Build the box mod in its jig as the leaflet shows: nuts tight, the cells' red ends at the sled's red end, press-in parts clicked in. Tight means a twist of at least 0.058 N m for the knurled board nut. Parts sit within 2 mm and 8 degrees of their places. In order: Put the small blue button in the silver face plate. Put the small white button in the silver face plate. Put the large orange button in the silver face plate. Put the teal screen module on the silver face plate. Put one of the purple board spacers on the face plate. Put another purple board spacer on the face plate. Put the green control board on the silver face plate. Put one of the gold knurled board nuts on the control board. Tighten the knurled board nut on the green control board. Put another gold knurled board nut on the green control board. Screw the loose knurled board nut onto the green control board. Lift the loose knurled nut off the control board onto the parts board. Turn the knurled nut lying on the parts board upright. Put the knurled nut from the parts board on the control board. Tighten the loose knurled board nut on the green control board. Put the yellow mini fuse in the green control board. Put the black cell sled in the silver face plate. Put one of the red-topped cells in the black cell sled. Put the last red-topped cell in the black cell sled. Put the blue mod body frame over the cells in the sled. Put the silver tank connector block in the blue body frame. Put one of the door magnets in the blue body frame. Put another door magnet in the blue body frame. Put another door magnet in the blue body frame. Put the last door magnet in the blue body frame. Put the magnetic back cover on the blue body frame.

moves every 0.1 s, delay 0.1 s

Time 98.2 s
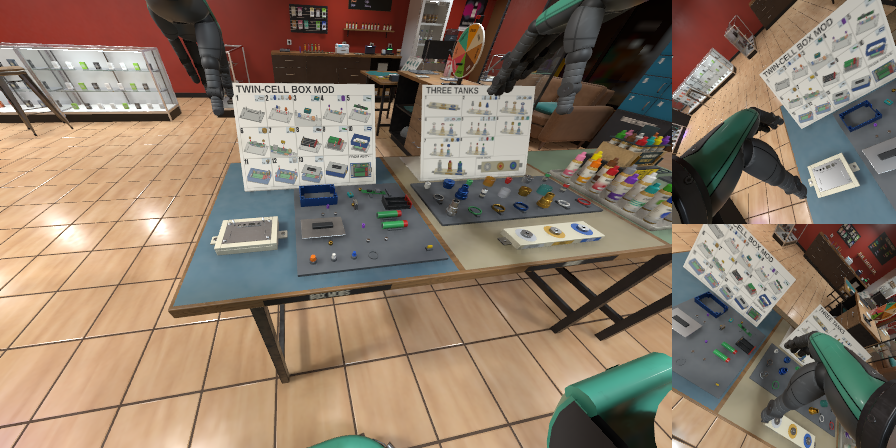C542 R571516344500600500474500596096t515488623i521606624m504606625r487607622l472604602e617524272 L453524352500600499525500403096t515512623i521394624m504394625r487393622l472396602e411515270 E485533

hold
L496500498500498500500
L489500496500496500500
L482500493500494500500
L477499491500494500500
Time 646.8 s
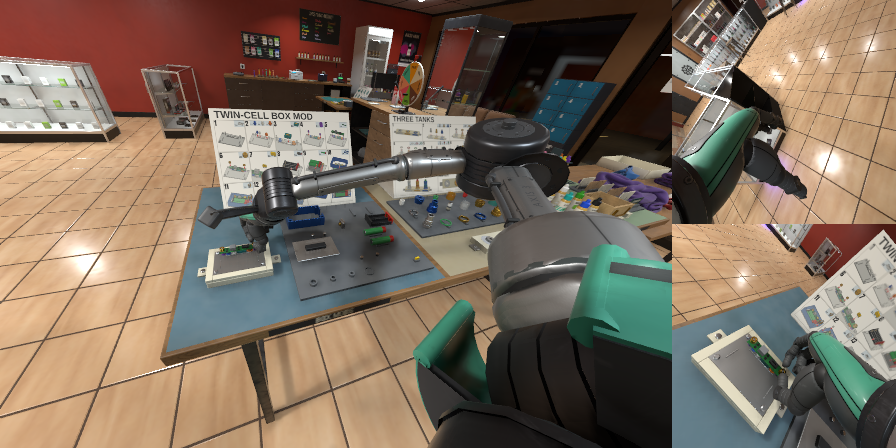C536 R460588347496600503438495578004t517534605i520560608m507544573r490541565l479540559e561521330 L366524246500600499595500470096t515512623i521394624m504394625r487393622l472396602e391525169 E460530

Rt495502500i505496499
Rt500504500i500495499
Rt504506499i496494498
Rt505507499i496494499
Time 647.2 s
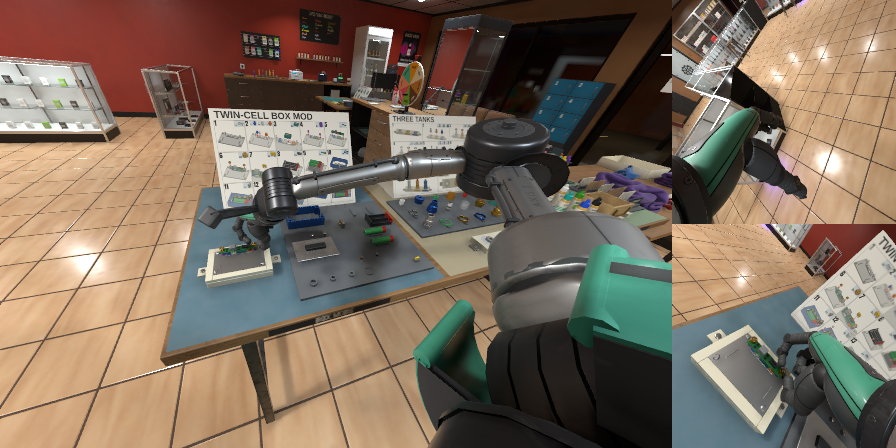C536 R460588347496600503438495578000t509536605i527555607m507544573r490541565l479540559e561521330 L365524246500600499595500470096t515512623i521394624m504394625r487393622l472396602e391525169 E460530

Rt504504499i497496499
Rt504503499
Rt505503498i497497498
Rt505503498
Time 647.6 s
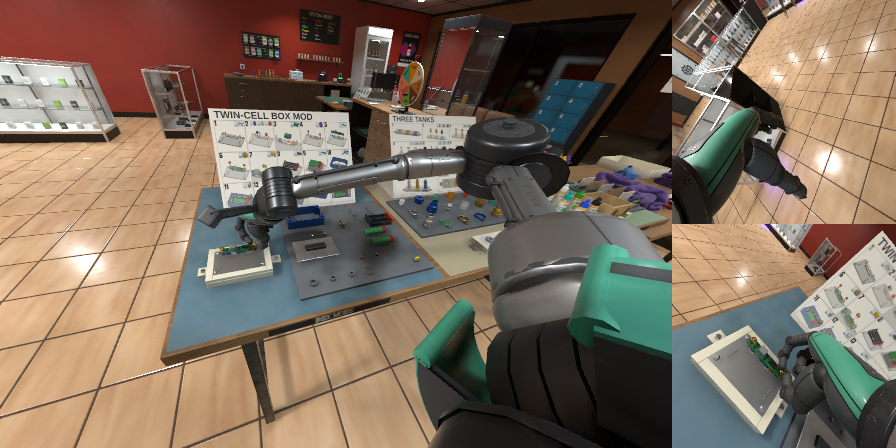C536 R460588347495600504438494578000t511538606i525554608m507544573r490541565l479540559e561521330 L366524246500600499595500470096t515512623i521394624m504394625r487393622l472396602e391525169 E460530

Rt505503497i496497497
Rt505504497
Rt505504498i497496498
Ri499496498
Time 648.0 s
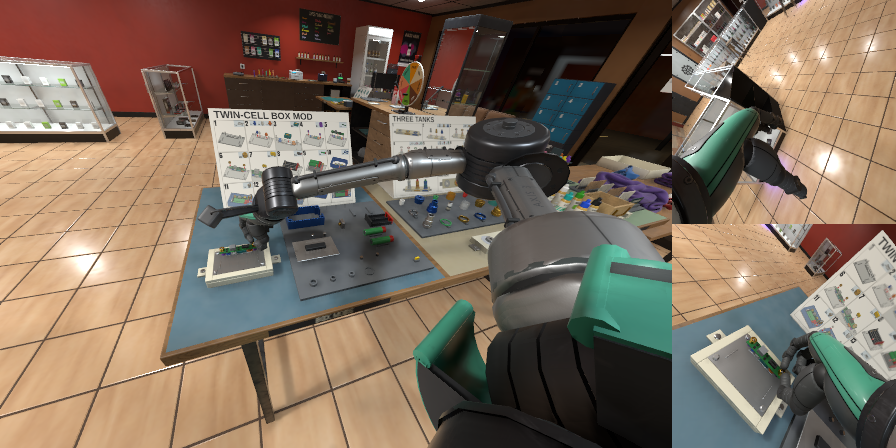C536 R460588347496600503438495578000t514536606i520555608m507544573r490541565l479540559e561521330 L365524246500600499595500470096t515512623i521394624m504394625r487393622l472396602e391525169 E460530

Rt504505498
Rt503499500i500502500
Rt502497499i499505500
Ri500505500
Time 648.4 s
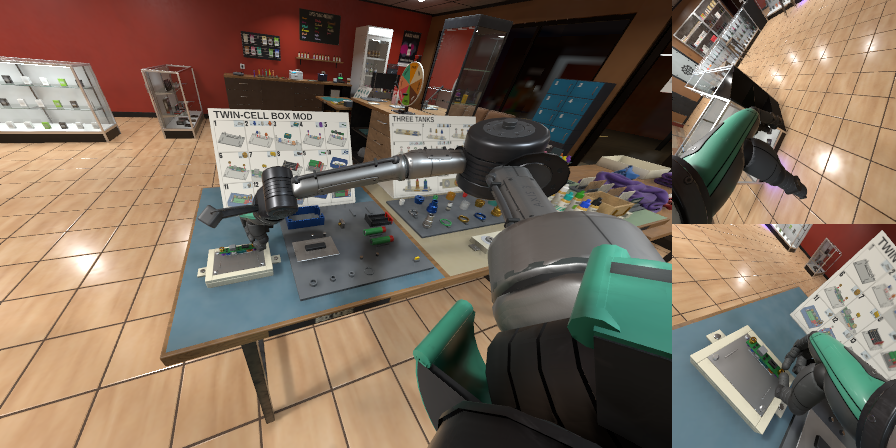C536 R460588347496600503438494578000t517536606i519556608m507544573r490541565l479540559e561521330 L366524246500600499595500470096t515512623i521394624m504394625r487393622l472396602e391525169 E460530

Rt497498500i503503500
Rt493500500i507499500
Rt490502500i508497500
Ri506496500
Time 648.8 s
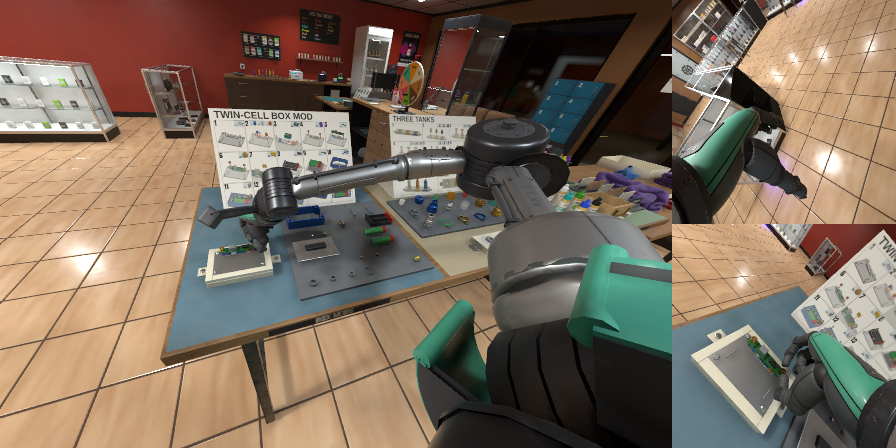C536 R460588347496600503438495578003t514534605i524559608m507544573r490541565l479540559e561521330 L366524246500600499595500470096t515512623i521394624m504394625r487393622l472396602e391525169 E460530

Rt497504500i501495499
Rt502505500i497494499
Rt505507499i496493498
Rt505504499
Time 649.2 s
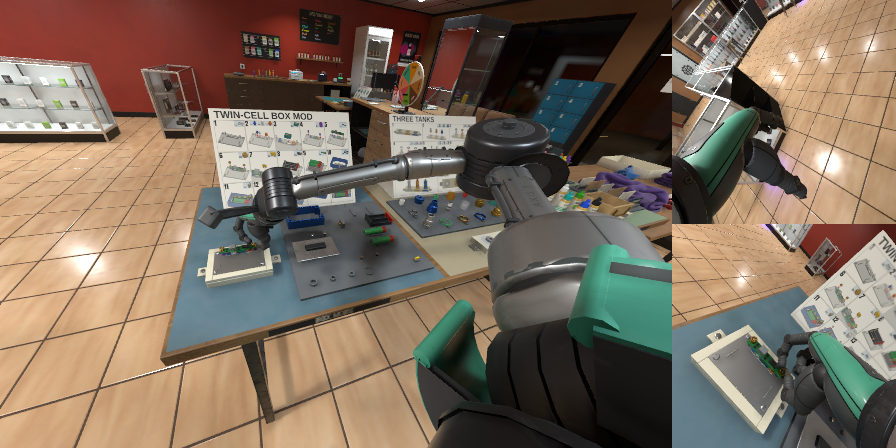C536 R460588347496600503438495578000t509537605i526554607m507544573r490541565l479540559e561521330 L365524246500600499595500470096t515512623i521394624m504394625r487393622l472396602e391525169 E460530

Ri498497499
Rt505503498i497497498
Rt505503498i496497498
Rt505503498
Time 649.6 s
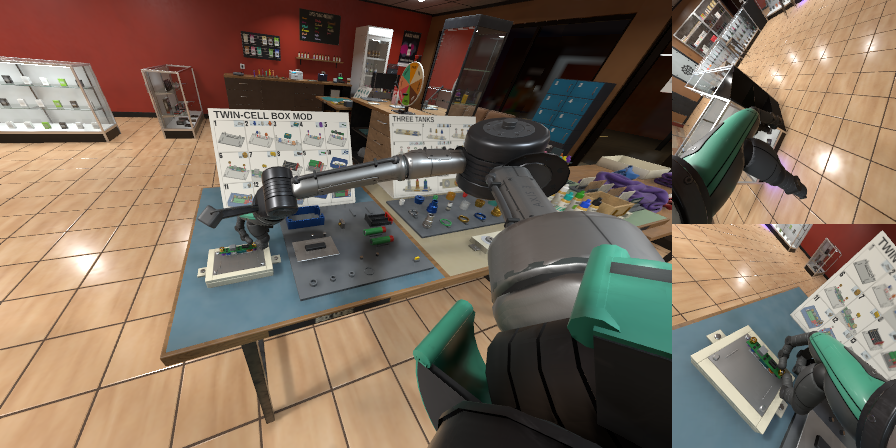C536 R460588347495600504438494578000t511538606i525554608m507544573r490541565l479540559e561521330 L365524246500600499595500470096t515512623i521394624m504394625r487393622l472396602e391525169 E460530

Rt506504498i497497498
Ri497497497
Rt506504497
Ri499496498
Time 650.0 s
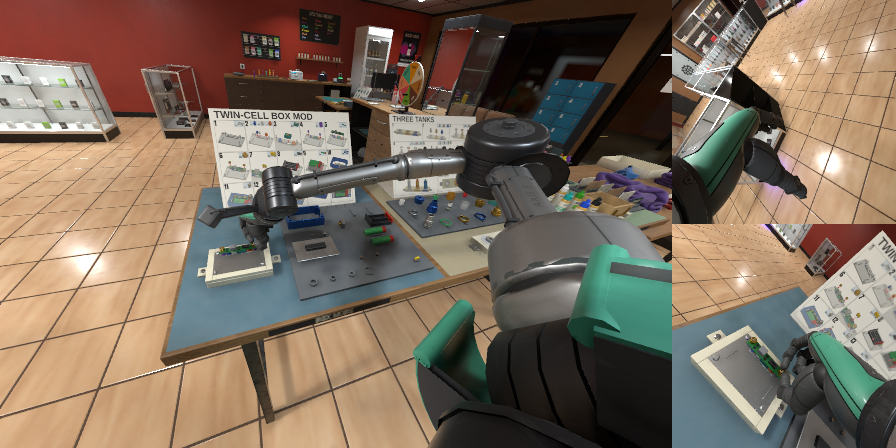C536 R460588347496600503438494578000t515536607i520556608m507544573r490541565l479540559e561521330 L366524246500600499595500470096t515512623i521394624m504394625r487393622l472396602e391525169 E460530

Rt502499499i500501500
Rt501498500i499504500
Rt501497500
Rt498498500i501503500
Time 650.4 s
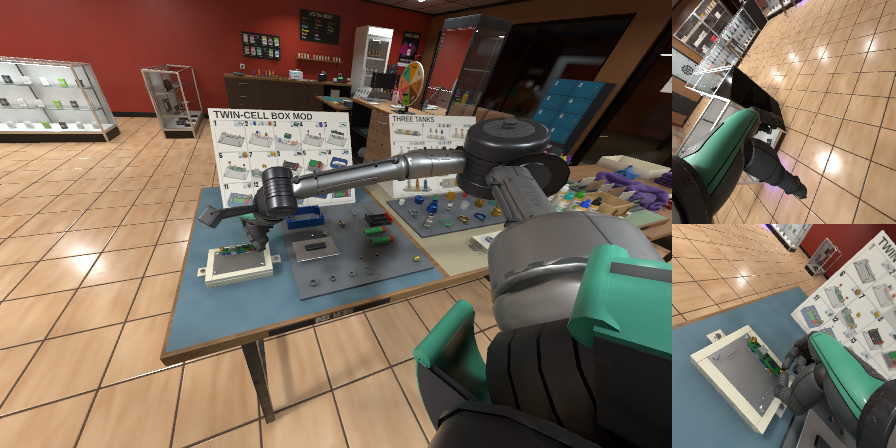C536 R460588347496600503438495578001t518535605i518558608m507544573r490541565l479540559e561521330 L365524246500600499595500470096t515512623i521394624m504394625r487393622l472396602e391525169 E460530

Rt494499500i505501500
Rt491501500i508498500
Rt491502500i508497500
Rt496503500i504496500
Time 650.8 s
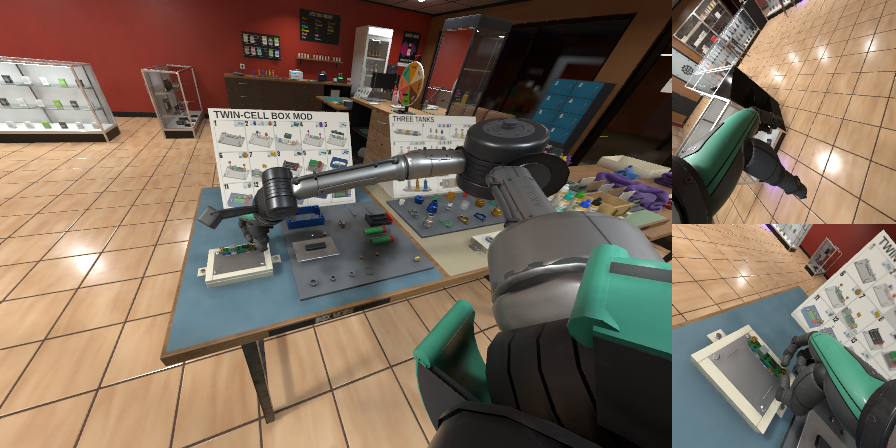C536 R460588347496600503438495578003t513534605i523559608m507544573r490541565l479540559e561521330 L366524246500600499595500470096t515512623i521394624m504394625r487393622l472396602e391525169 E460530

Rt501505500i499495499
Rt505506499i496493498
Rt505505499i496494498
hold
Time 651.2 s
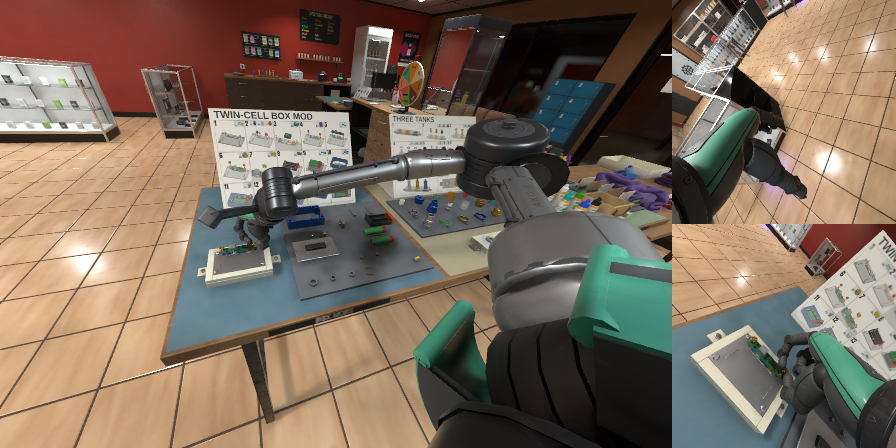C536 R460588347496600503438495578000t510538606i525554607m507544573r490541565l479540559e561521330 L366524246500600499595500470096t515512623i521394624m504394625r487393622l472396602e391525169 E460530

Rt504503498i497496498
Rt505503498
Rt505503498i497496498
Rt505504498i497496498
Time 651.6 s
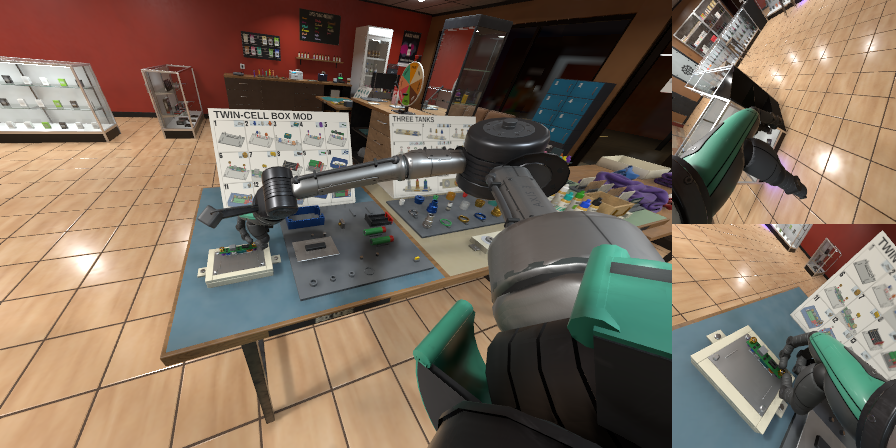C536 R460588347496600504438494578000t512537606i524554608m507544573r490541565l479540559e561521330 L365524246500600499595500470096t515512623i521394624m504394625r487393622l472396602e391525169 E460530

Rt506504498i497497498
Ri497496497
Rt505504497
Rt503499499i499500499
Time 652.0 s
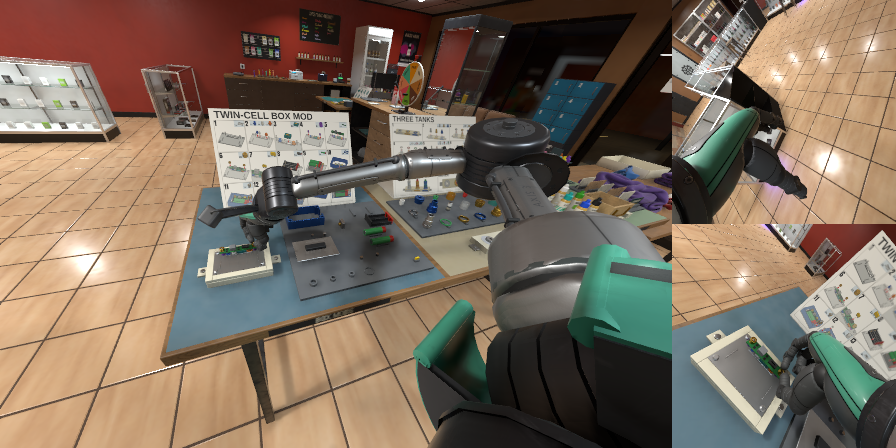C536 R460588347496600504438494578000t515536607i520556608m507544573r490541565l479540559e561521330 L366524246500600499595500470096t515512623i521394624m504394625r487393622l472396602e391525169 E460530

Rt502498499i500503500
Rt502497499i500505500
Rt500498500
Rt496499500i504502500
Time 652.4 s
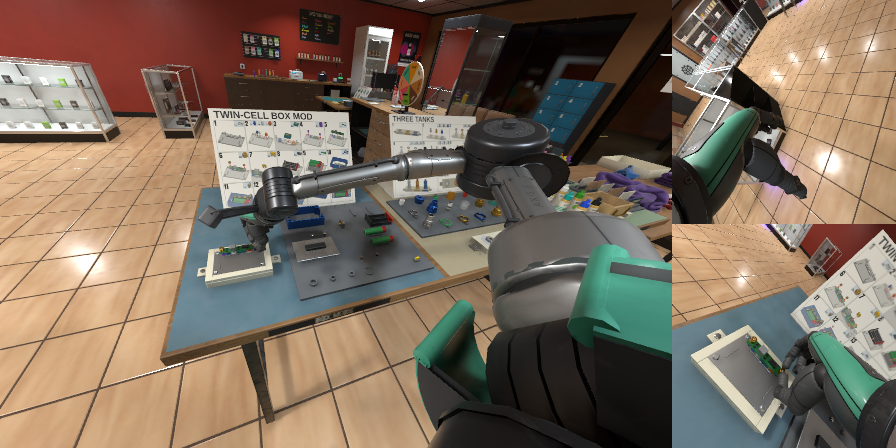C536 R460588347496600503438495578002t518534605i519558607m507544573r490541565l479540559e561521330 L365524246500600499595500470096t515512623i521394624m504394625r487393622l472396602e391525169 E460530

Rt492501500i507499500
Rt490502500i508496500
Ri505496500
Rt499504500i501495499
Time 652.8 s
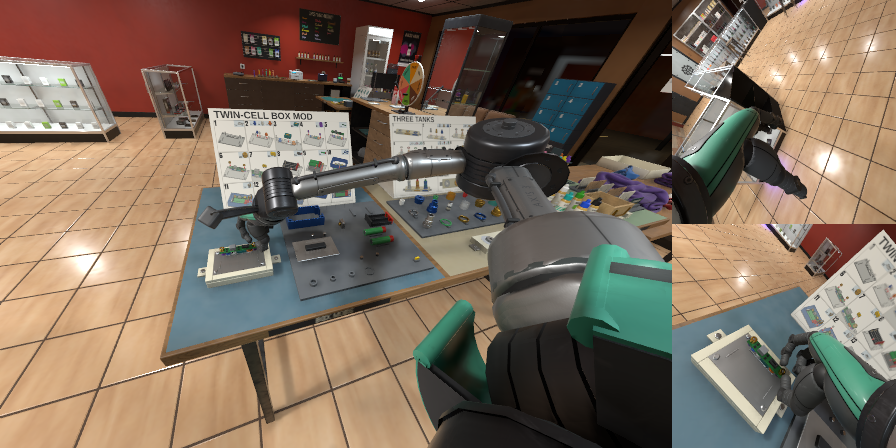C536 R460588347496600503438495578002t511535605i525559608m507544573r490541565l479540559e561521330 L366524246500600499595500470096t515512623i521394624m504394625r487393622l472396602e391525169 E460530

Rt504506499i497494498
Rt505507499i495493498
Rt504504499i496496499
Rt504503499
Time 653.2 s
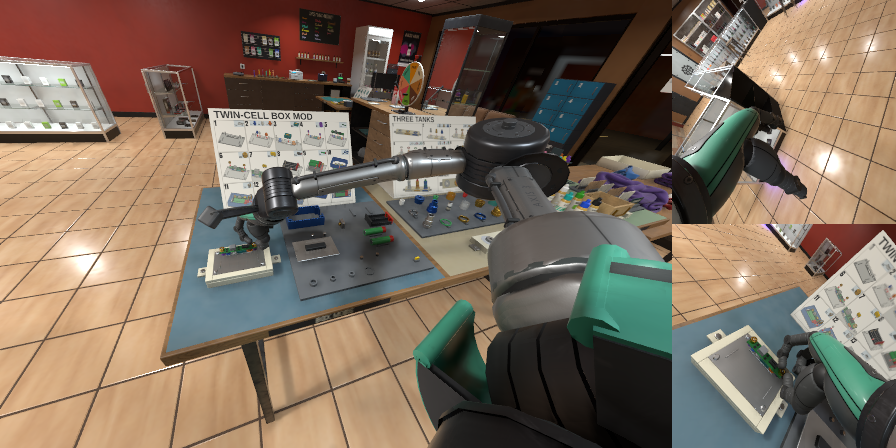C536 R460588347496600504438494578000t510538606i525554607m507544573r490541565l479540559e561521330 L366524246500600499595500470096t515512623i521394624m504394625r487393622l472396602e391525169 E460530

Rt505503498
Ri498496498
Rt505503498i497497498
Rt506504498
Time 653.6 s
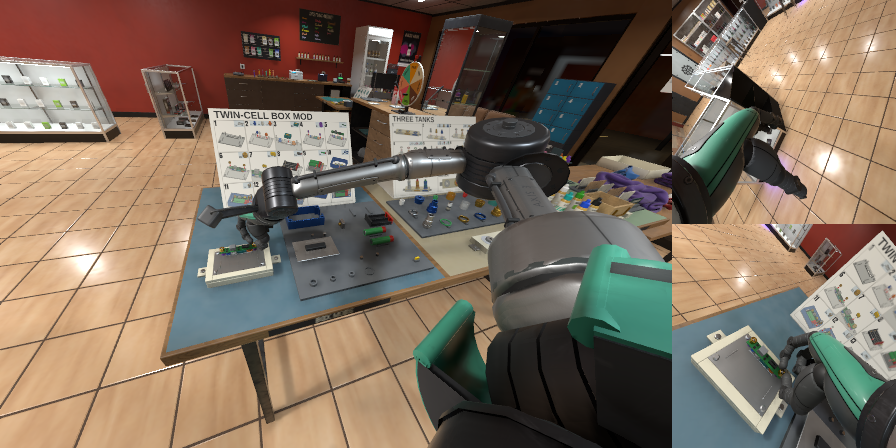C536 R460588347495600504438494578000t512537606i523554608m507544573r490541565l479540559e561521330 L365524246500600499595500470096t515512623i521394624m504394625r487393622l472396602e391525169 E460530

Ri497496498
Rt505505497
Rt504505497i499496498
Rt502499499i500501499
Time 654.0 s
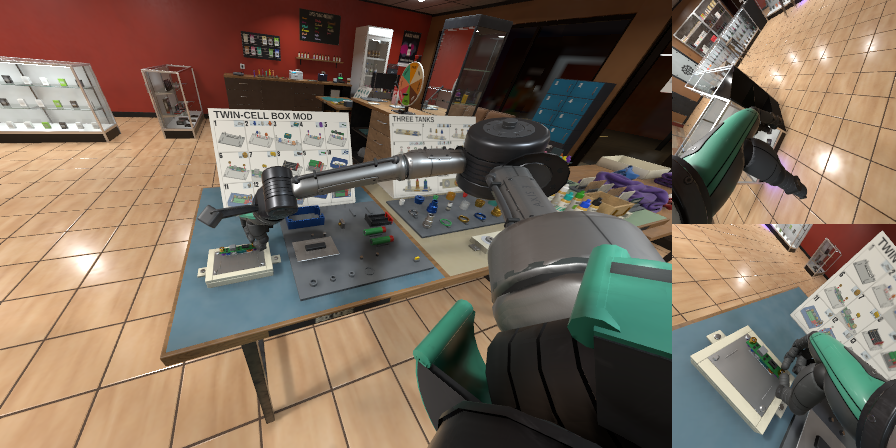C536 R460588347495600504438494578000t516536606i519555608m507544573r490541565l479540559e561521330 L366524246500600499595500470096t515512623i521394624m504394625r487393622l472396602e391525169 E460530

Rt502498499i500504499
Rt501497500i500505500
Rt498498500i502504500
Rt493499500i505500500
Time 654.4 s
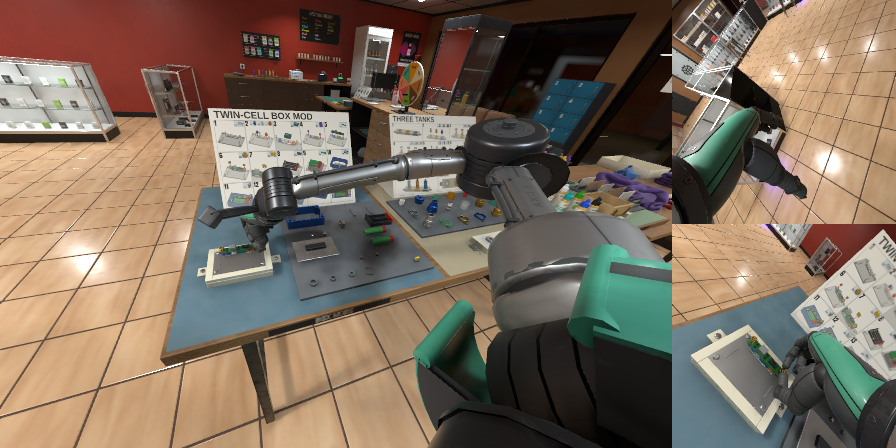C536 R460588347496600503438495578002t518534605i519559607m507544573r490541565l479540559e561521330 L365524246500600499595500470096t515512623i521394624m504394625r487393622l472396602e391525169 E460530

Rt491501500i508497500
Rt492502500i507496500
Rt497503500i503496500
Rt501505499i498494499
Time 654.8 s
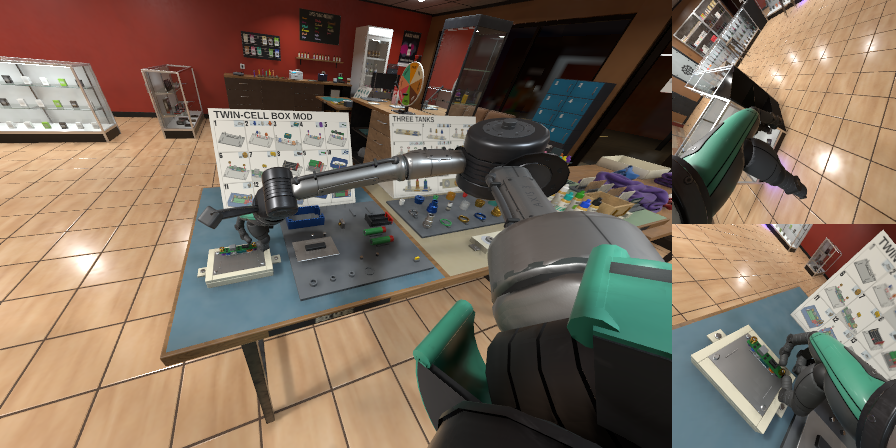C536 R460588347496600503438495578001t509535606i527557608m507544573r490541565l479540559e561521330 L366524246500600499595500470096t515512623i521394624m504394625r487393622l472396602e391525169 E460530

Rt504507499i495493498
Rt505505499
hold
Rt505503499i498496498
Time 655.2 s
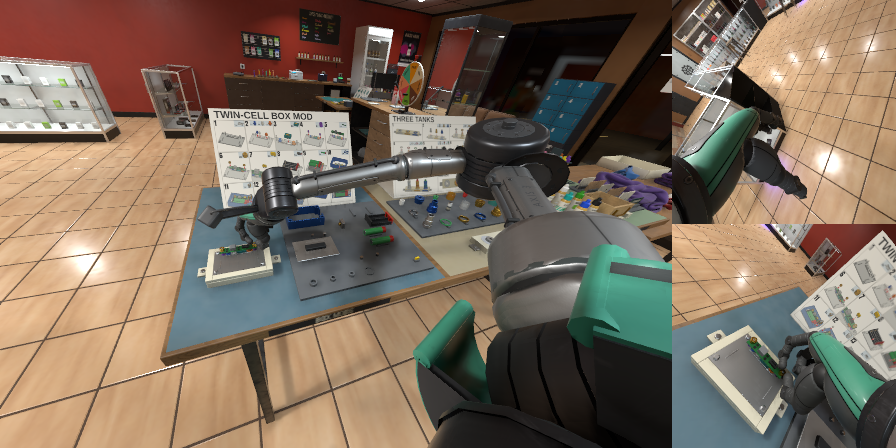C536 R460588347496600504438494578000t510538606i524554608m507544573r490541565l479540559e561521330 L366524246500600499595500470096t515512623i521394624m504394625r487393622l472396602e391525169 E460530

Rt505503498i498496497
Rt505503498i497497497
Rt505503498i496497497
Rt505504498
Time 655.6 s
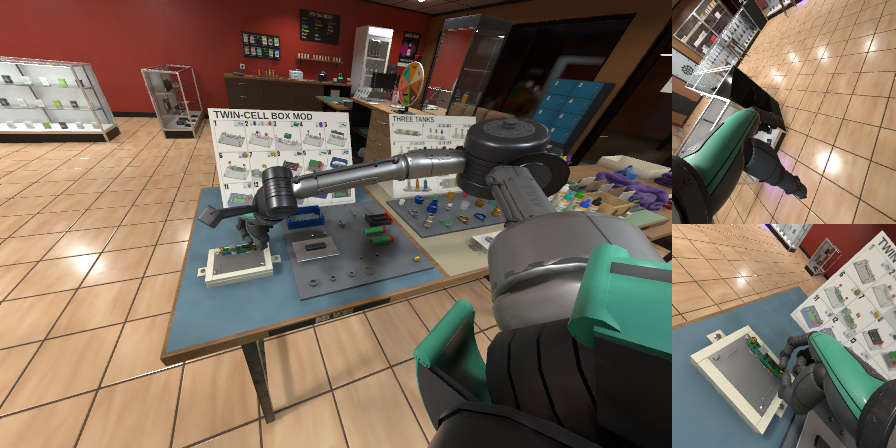C536 R460588347496600503438494578000t513537606i522555608m507544573r490541565l479540559e561521330 L365524246500600499595500470096t515512623i521394624m504394625r487393622l472396602e391525169 E460530

Rt505504498i498496498
Rt505504498
Rt503499500i499500500
Rt502498499i499503500
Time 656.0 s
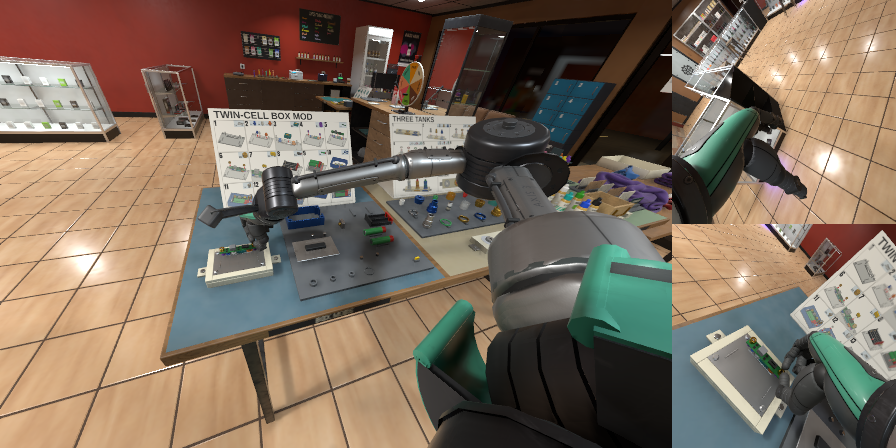C536 R460588347496600504438494578000t516536606i519556608m507544573r490541565l479540559e561521330 L366524246500600499595500470096t515512623i521394624m504394625r487393622l472396602e391525169 E460530

Rt502497499i500505500
Rt499498500i501504500
Rt495499500i504502500
Rt491501500i507498500
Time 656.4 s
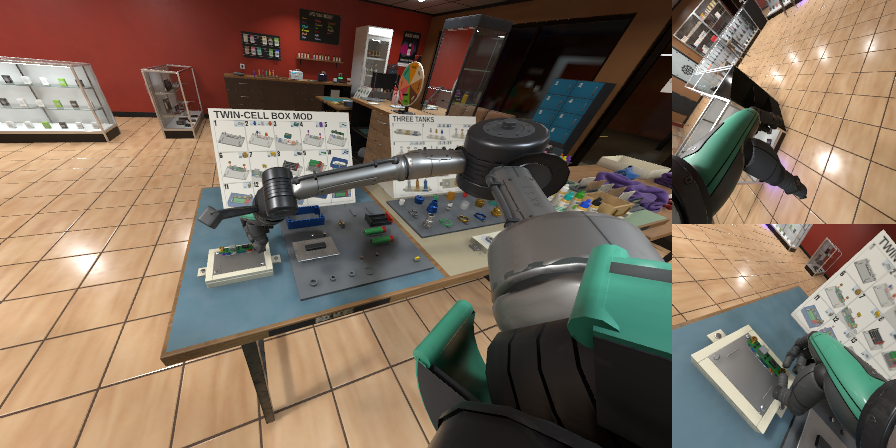C536 R460589347496600503438495578004t518534605i519560608m507544573r490541565l479540559e561521330 L365524246500600499595500470096t515512623i521394624m504394625r487393622l472396602e391525169 E460530

Rt491502500i508496500
Rt495503500i505496500
Rt500504500i500495499
Rt504506499i496494498
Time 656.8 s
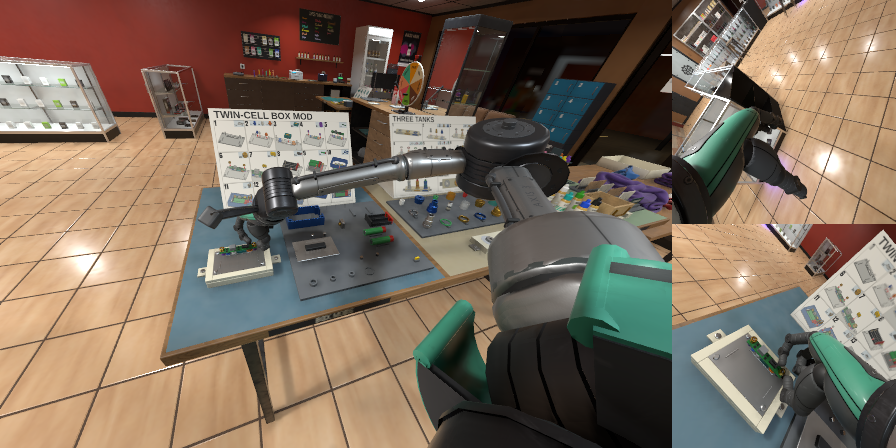C536 R460588347496600503438495578000t508535605i527557608m507544573r490541565l479540559e561521330 L366524246500600499595500470096t515512623i521394624m504394625r487393622l472396602e391525169 E460530

Rt505506499i496493498
Rt504504499i497496499
Rt504503499
Rt505503498i497497498
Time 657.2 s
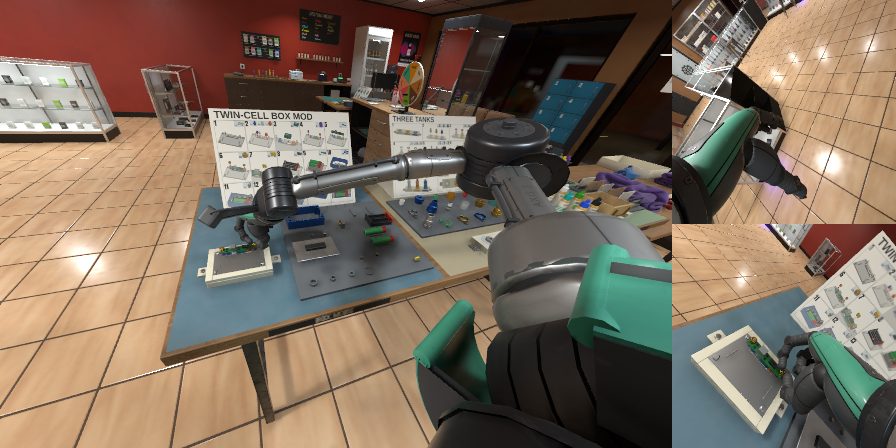C536 R460588347495600504438494578000t510538606i525554608m507544573r490541565l479540559e561521330 L366524246500600499595500470096t515512623i521394624m504394625r487393622l472396602e391525169 E460530

Rt506503498i497497498
Ri497497498
Rt506504497i497497497
Ri497496497
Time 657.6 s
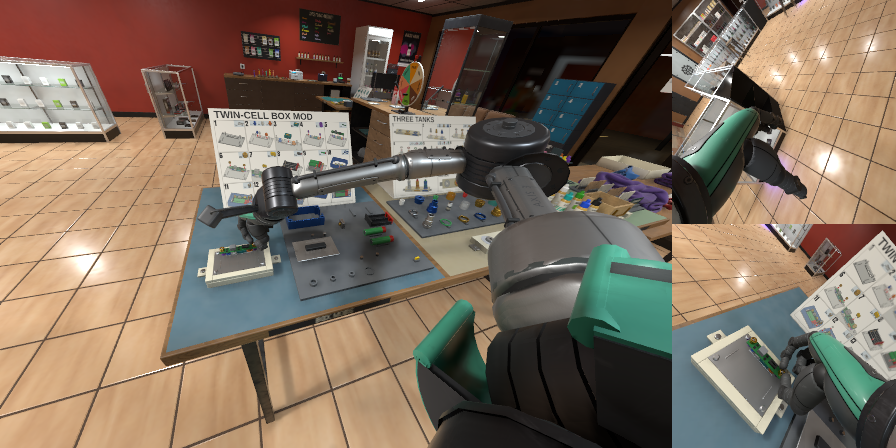C536 R460588347496600504438494578000t513536607i522555608m507544573r490541565l479540559e561521330 L366524246500600499595500470096t515512623i521394624m504394625r487393622l472396602e391525169 E460530

Rt504504497
Ri500496498
Rt502499500i500502500
Rt502498500i500505500
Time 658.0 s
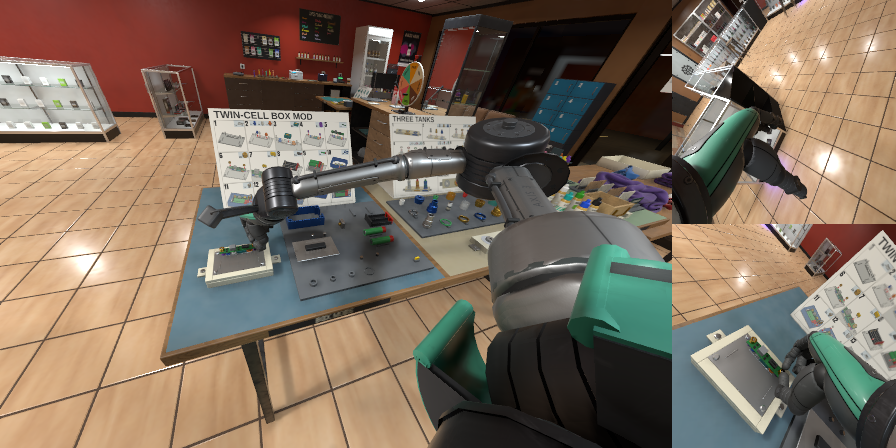C536 R460588347496600503438495578000t517536606i519556608m507544573r490541565l479540559e561521330 L366524246500600499595500470096t515512623i521394624m504394625r487393622l472396602e391525169 E460530

Rt501497500
Rt497498500i503503500
Rt492500500i506499500
Rt490501500i508497500
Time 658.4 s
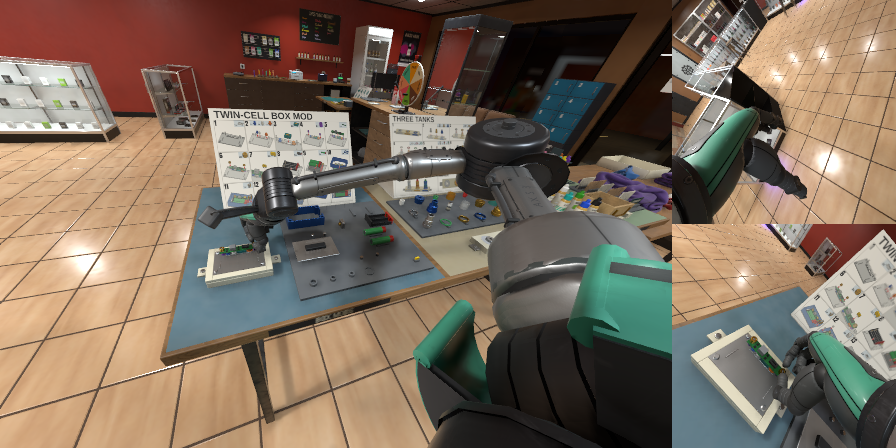C536 R460589347496600503438495578004t518534606i519560608m507544573r490541565l479540559e561521330 L365524246500600499595500470096t515512623i521394624m504394625r487393622l472396602e391525169 E460530

Rt493502500i506496500
Rt498503500i502495500
Rt502506499i497494498
Rt505507499i496493498
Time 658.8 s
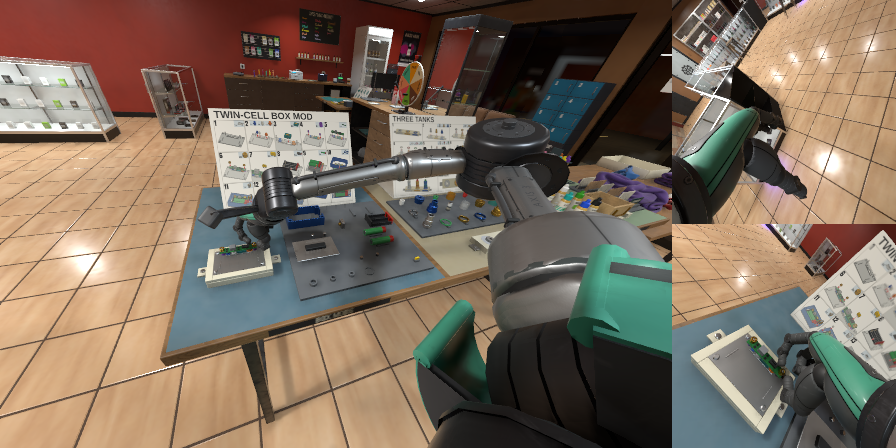C536 R460588347496600503438495578000t509536606i527556608m507544573r490541565l479540559e561521330 L366524246500600499595500470096t515512623i521394624m504394625r487393622l472396602e391525169 E460530

Rt505504499
Ri497496499
hold
Rt505503498
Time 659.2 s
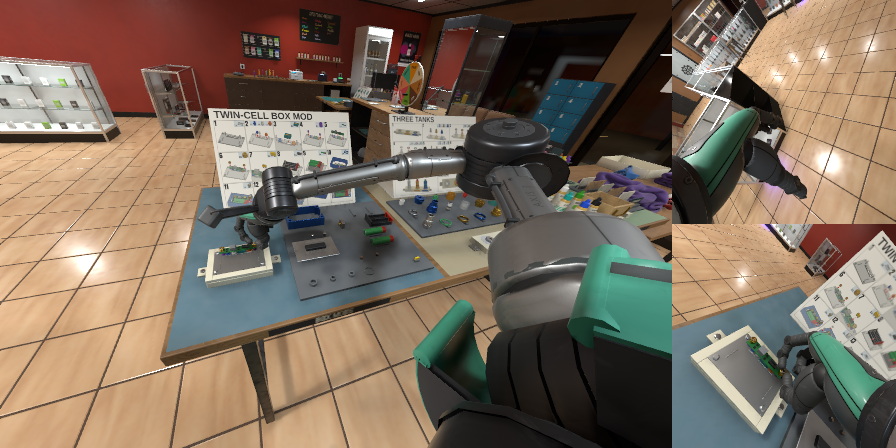C536 R460588347495600504438494578000t511538606i525553608m507544573r490541565l479540559e561521330 L366524246500600499595500470096t515512623i521394624m504394625r487393622l472396602e391525169 E460530

Rt505503498i497497497
Rt506504497i497497497
Ri497497497
Rt505504498
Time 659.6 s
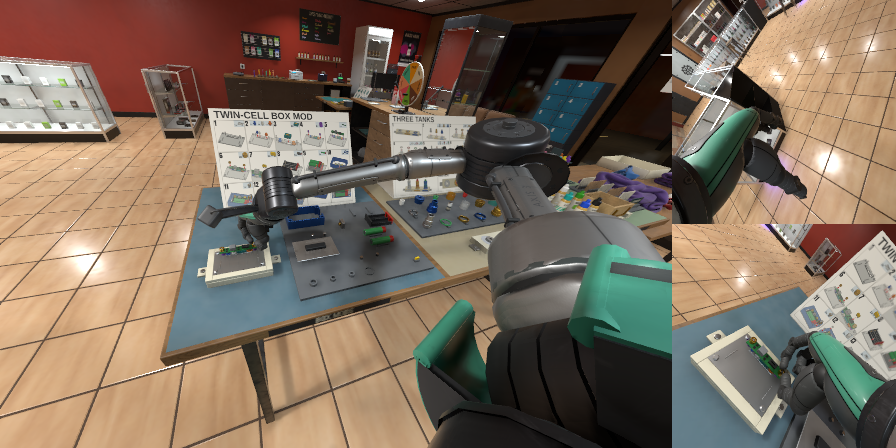C536 R460588347495600503438494578000t514537606i522555608m507544573r490541565l479540559e561521330 L366524246500600499595500470096t515512623i521394624m504394625r487393622l472396602e391525169 E460530

Rt505504498i499496498
Rt503499500i498501500
Rt503498499i499504500
Rt502497499i499505500
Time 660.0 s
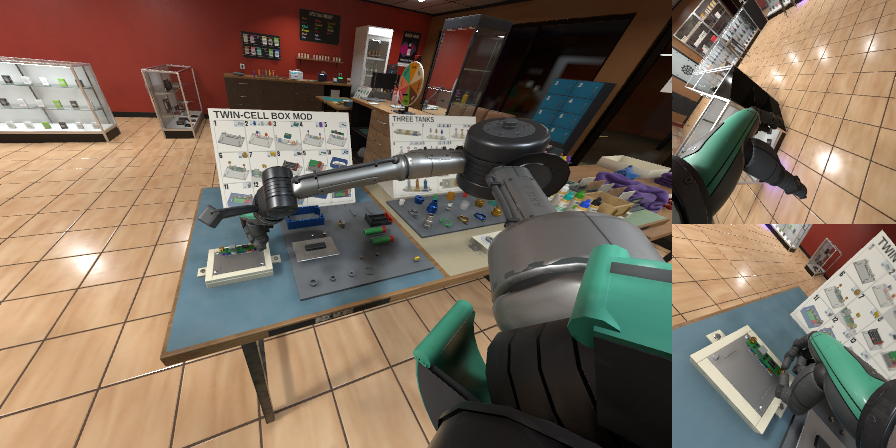C536 R460588347496600503438494578000t517536606i519556608m507544573r490541565l479540559e561521330 L366524246500600499595500470096t515512623i521394624m504394625r487393622l472396602e391525169 E460530

Rt498498500i501503500
Rt494499500i505500500
Rt491501501i508497500
Rt491502500i507496500
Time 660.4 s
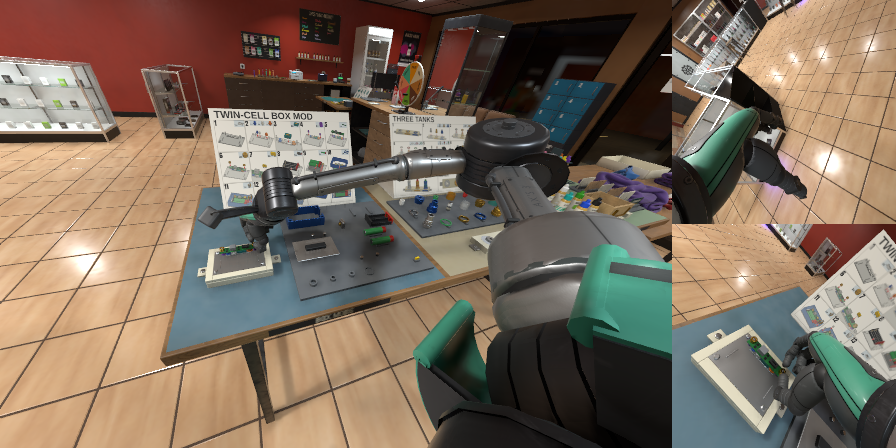C536 R460589347496600503438495578003t515534605i522560608m507544573r490541565l479540559e561521330 L366524246500600499595500470096t515512623i521394624m504394625r487393622l472396602e391525169 E460530

Rt495503500i503496500
Rt501505499i499495499
Rt504506499i496494498
Rt505505499i496495498
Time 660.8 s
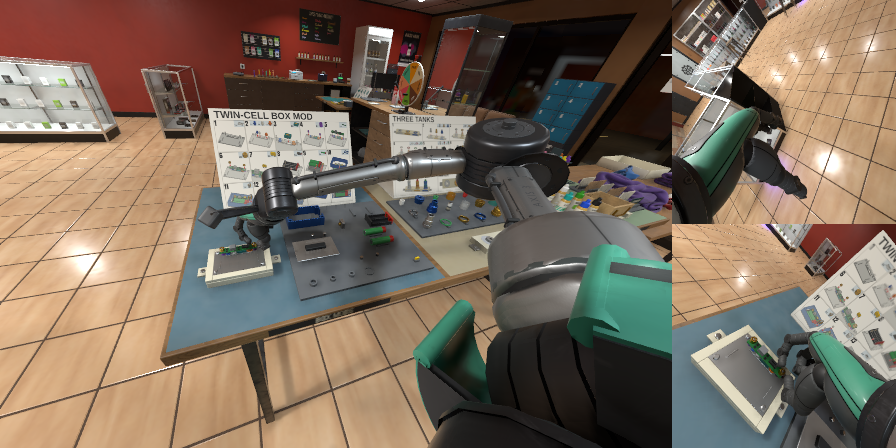C536 R460588347496600503438495578000t508537605i526555607m507544573r490541565l479540559e561521330 L365524246500600499595500470096t515512623i521394624m504394625r487393622l472396602e391525169 E460530

hold
Rt505503499
Ri498496498
Rt505503498i497496498
